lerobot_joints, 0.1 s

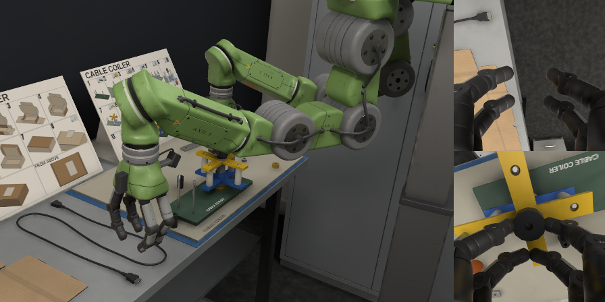R joints -30 -16 74 56 118 150 80, 434 10 136, 0 0 -100, 38 93 0, 28, tips 18 -22 146, 18 22 147, -18 7 142, -18 -7 142. L joints 55 -6 86 36 116 154 43, 336 565 203, 1 0 -100, -96 28 -1, 35, tips 18 25 147, 18 -25 147, -18 -25 147, -18 25 147. Torso joints 755. Base. Camera -95 1259 737, 34 -85 -41, -91 -40 7
{"right_j1.pos": -30.2, "right_j2.pos": -16.2, "right_j3.pos": 73.7, "right_j4.pos": 56.2, "right_j5.pos": 118.1, "right_j6.pos": 150.4, "right_j7.pos": 80.4, "right_grip.pos": 22, "right_thumb_x.pos": 18.4, "right_thumb_y.pos": -22.0, "right_thumb_z.pos": 146.4, "right_index_x.pos": 18.4, "right_index_y.pos": 22.2, "right_index_z.pos": 146.6, "right_middle_x.pos": -18.4, "right_middle_y.pos": 6.8, "right_middle_z.pos": 141.8, "right_ring_x.pos": -18.4, "right_ring_y.pos": -7.1, "right_ring_z.pos": 141.8, "left_j1.pos": 55.5, "left_j2.pos": -6.2, "left_j3.pos": 85.9, "left_j4.pos": 35.6, "left_j5.pos": 115.6, "left_j6.pos": 153.6, "left_j7.pos": 43.3, "left_grip.pos": 28, "left_thumb_x.pos": 18.2, "left_thumb_y.pos": 25.5, "left_thumb_z.pos": 146.7, "left_index_x.pos": 18.4, "left_index_y.pos": -25.3, "left_index_z.pos": 146.7, "left_middle_x.pos": -18.4, "left_middle_y.pos": -24.8, "left_middle_z.pos": 146.6, "left_ring_x.pos": -18.4, "left_ring_y.pos": 24.9, "left_ring_z.pos": 146.5, "t1.pos": 755.5, "forward.pos": 0.0, "left.pos": 0.0, "turn_left.pos": 0.0}

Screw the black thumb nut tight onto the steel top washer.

{"right_j1.pos": -29.6, "right_j2.pos": -18.1, "right_j3.pos": 74.2, "right_j4.pos": 58.1, "right_j5.pos": 117.2, "right_j6.pos": 151.4, "right_j7.pos": 106.0, "right_grip.pos": 10, "right_thumb_x.pos": 18.4, "right_thumb_y.pos": -9.8, "right_thumb_z.pos": 142.2, "right_index_x.pos": 18.4, "right_index_y.pos": 5.3, "right_index_z.pos": 141.0, "right_middle_x.pos": -18.4, "right_middle_y.pos": 5.1, "right_middle_z.pos": 141.2, "right_ring_x.pos": -18.4, "right_ring_y.pos": -5.5, "right_ring_z.pos": 141.2, "left_j1.pos": 55.4, "left_j2.pos": -6.3, "left_j3.pos": 85.8, "left_j4.pos": 35.7, "left_j5.pos": 115.6, "left_j6.pos": 153.5, "left_j7.pos": 43.4, "left_grip.pos": 28, "left_thumb_x.pos": 18.1, "left_thumb_y.pos": 25.3, "left_thumb_z.pos": 146.6, "left_index_x.pos": 18.4, "left_index_y.pos": -25.5, "left_index_z.pos": 146.5, "left_middle_x.pos": -18.4, "left_middle_y.pos": -24.2, "left_middle_z.pos": 146.5, "left_ring_x.pos": -18.4, "left_ring_y.pos": 24.4, "left_ring_z.pos": 146.7, "t1.pos": 755.9, "forward.pos": -0.1, "left.pos": 0.0, "turn_left.pos": 0.0}
